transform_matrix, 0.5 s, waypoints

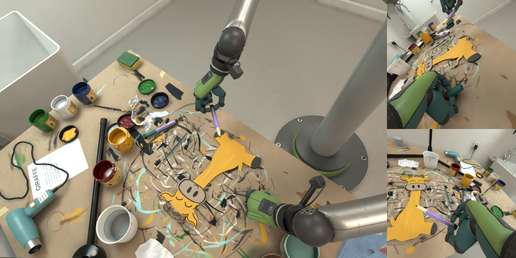R 636 61 863, -10 26 -96, 99 1 -10, 1, tips 18 35 107, 19 57 107, 7 45 63, -10 43 56, -22 42 51. L 569 361 760, -6 -7 -100, -72 69 0, 2, tips 18 -34 105, 19 -58 107, 7 -43 69, -10 -41 61, -21 -40 56. Camera 686 489 1492, 3 -52 -86, -97 19 -15
right matrix: 0.021 0.995 -0.102 0.636 0.965 0.006 0.262 0.061 0.261 -0.104 -0.960 0.863; gripper: 0.001; thumb: 0.018 0.035 0.107; index: 0.019 0.057 0.107; middle: 0.007 0.045 0.063; ring: -0.010 0.043 0.056; little: -0.022 0.042 0.051
left matrix: -0.690 -0.721 -0.061 0.569 -0.718 0.693 -0.067 0.361 0.091 -0.003 -0.996 0.760; gripper: 0.002; thumb: 0.018 -0.034 0.105; index: 0.019 -0.058 0.107; middle: 0.007 -0.043 0.069; ring: -0.010 -0.041 0.061; little: -0.021 -0.040 0.056

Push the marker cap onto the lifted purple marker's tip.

right gripper: 0.000; thumb: 0.018 0.040 0.105; index: 0.020 0.052 0.104; ring: -0.011 0.044 0.056; little: -0.022 0.042 0.050
left matrix: -0.646 -0.763 -0.010 0.573 -0.757 0.643 -0.115 0.356 0.094 -0.067 -0.993 0.834; gripper: 0.000; thumb: 0.019 -0.043 0.101; index: 0.020 -0.048 0.102; middle: 0.007 -0.043 0.065; ring: -0.010 -0.041 0.057; little: -0.021 -0.040 0.053
